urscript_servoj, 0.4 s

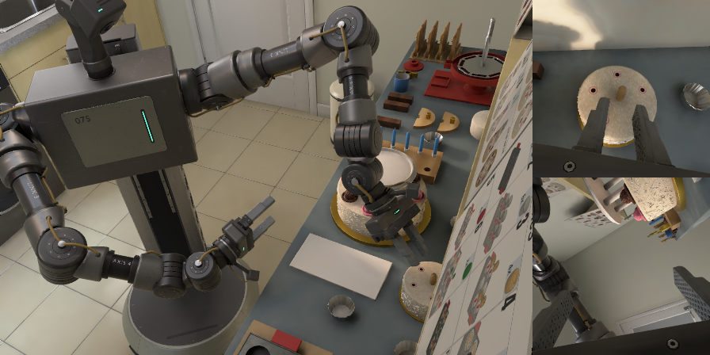R joints 68 -13 -111 66 25 40 -170, 364 320 961, -48 86 18, -36 0 -93, 110. L joints -40 124 10 106 -29 -29 -26, 583 596 955, 65 37 -67, 49 -87 0, 27. Torso joints 673. Base. Camera 1135 226 1758, -74 10 -66, 22 97 -10
servoj([1.1949, -0.2333, -1.9319, 1.1433, 0.4429, 0.6951, -2.9647]) # right
rq_move(0) # right
servoj([-0.7063, 2.1659, 0.1703, 1.8521, -0.5147, -0.5049, -0.4495]) # left
rq_move(193) # left
set_torso([0.673])
set_base([0.000, 0.000, 0.0000])

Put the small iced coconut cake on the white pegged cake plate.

servoj([-0.8590, 2.1934, 0.2165, 1.7116, -0.4202, -0.4643, -0.4818]) # left
set_base([0.000, 0.000, -0.0001])
